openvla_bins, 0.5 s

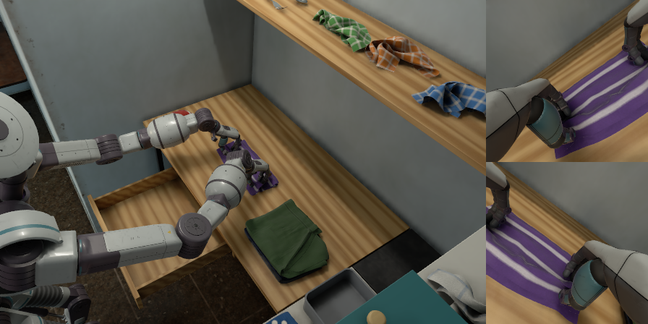R 61 90 1840, -2 70 71, 82 -40 42, 29, tips 21 33 153, 30 83 155, 6 82 154. L -65 -59 1984, -2 70 72, -89 32 -34, 30, tips 21 -32 153, 29 -82 154, 6 -83 154. Base. Camera 2212, 2 -70 -71

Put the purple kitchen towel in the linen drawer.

128 127 128 128 128 128 0 131 153 120 127 112 123 128 118 125 128 128 128 128 128 128 0 130 102 120 128 146 123 128 139 125 128 128 128
